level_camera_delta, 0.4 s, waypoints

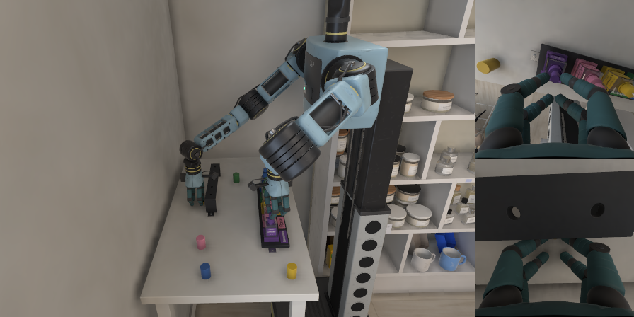R -191 723 1048, 0 100 0, -3 0 -100, 16, tips 18 -16 131, 19 16 131, -19 16 131, -19 -17 131. L 99 628 832, 0 100 0, -23 0 97, 15, tips 19 16 131, 19 -15 131, -19 -9 128, -19 8 128. Base. Camera 741, -2 46 89, 100 4 0

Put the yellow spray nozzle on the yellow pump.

R500504500500500500484t500503500i500497500m500494500r500506500 L481464455500500500514t500507500i500492500m500488502r500513502 B500500500
